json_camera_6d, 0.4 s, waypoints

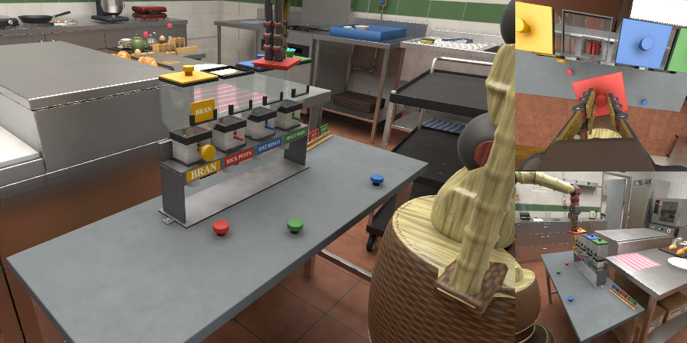R 48 -285 948, -3 90 43, 54 -35 77, 24. Base. Camera 566, 3 -90 -43
{"arm": {"position": [0.048, -0.285, 0.948], "rotation": [-0.843, -0.250, 0.476, 0.537, -0.349, 0.768], "gripper": 0.024}, "base": [0.000, 0.000, 0.000]}

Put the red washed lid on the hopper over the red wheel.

{"arm": {"position": [-0.035, -0.306, 0.978], "rotation": [-0.694, -0.322, 0.644, 0.720, -0.282, 0.635], "gripper": 0.020}, "base": [0.000, 0.000, 0.000]}
